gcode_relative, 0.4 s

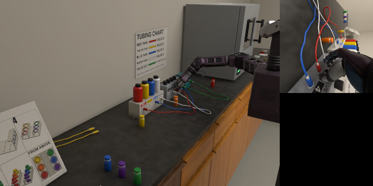R 619 -252 79, 61 -5 -79, -8 99 -12, 35, tips 12 16 105, 20 63 105, 5 64 106, -8 34 55, -18 33 50. Base. Camera -96 1279 653, 52 -78 -35, -83 -56 1

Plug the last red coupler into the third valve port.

G91 G1 X0.8 Y0.9 Z-3.1 A-0.1 B0.0 C-2.4 S23.6
M100 (thumb) 0.0 4.2 -0.9
M100 (index) 0.0 -2.3 -1.0
M100 (middle) 0.0 -1.8 -1.0
